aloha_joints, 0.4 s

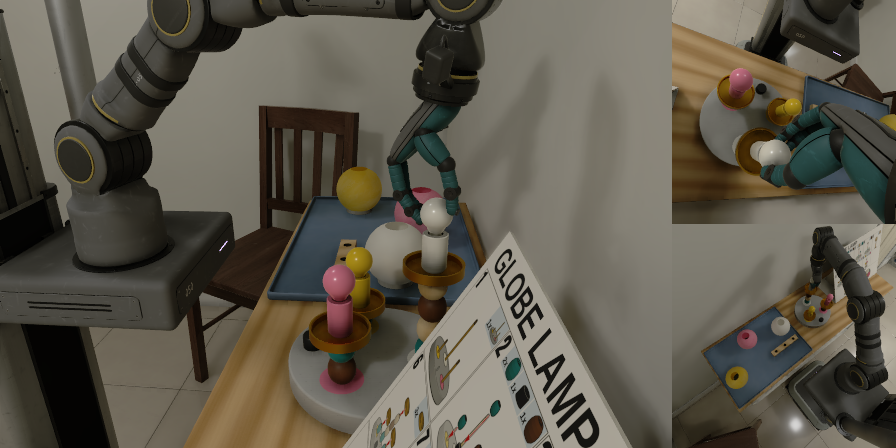R joints 15 39 -5 55 6 96 -164, 522 -154 223, 36 -25 -90, -73 52 -44, 26, tips 13 19 105, 18 59 105, 3 57 105. Torso joints 505. Base. Camera 479 -659 410, -12 92 -38, 99 12 -3
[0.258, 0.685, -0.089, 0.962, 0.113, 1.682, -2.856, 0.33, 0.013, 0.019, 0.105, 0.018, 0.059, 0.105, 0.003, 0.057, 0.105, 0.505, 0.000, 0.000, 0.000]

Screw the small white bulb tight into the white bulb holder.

[0.253, 0.700, -0.119, 0.940, 0.183, 1.667, -2.568, 0.13, 0.014, 0.035, 0.101, 0.017, 0.048, 0.102, 0.004, 0.051, 0.103, 0.505, 0.000, 0.000, 0.000]
